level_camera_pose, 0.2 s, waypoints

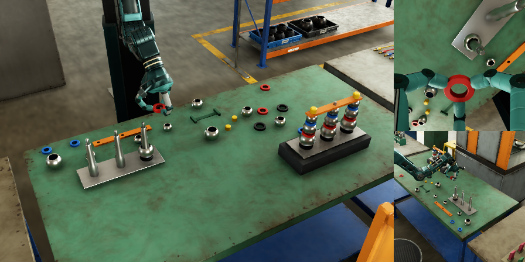R -127 785 1116, 0 100 0, -58 0 81, 36, tips 0 -27 136, 23 13 135, -23 13 135. Base. Camera 1806, 0 62 79, 100 0 0
R468696529500600500442500581036t500500500i500500500m500500500 B500500500

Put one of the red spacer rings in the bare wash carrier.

R458699525500600499449500586022t500511494i482488488m518488488
